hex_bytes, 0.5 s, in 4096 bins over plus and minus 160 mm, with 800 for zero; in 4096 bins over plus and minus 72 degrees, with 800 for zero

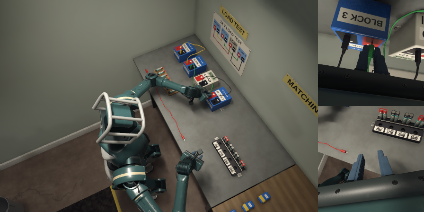R 106 1250 390, 39 75 53, 81 0 -59, 30. L 229 1358 850, 67 68 30, -41 -1 91, 13. Base. Camera 1471, -8 87 49, 100 9 0

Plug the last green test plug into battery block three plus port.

800800800800800800BB48BB7FC8AC800800800FED800800800
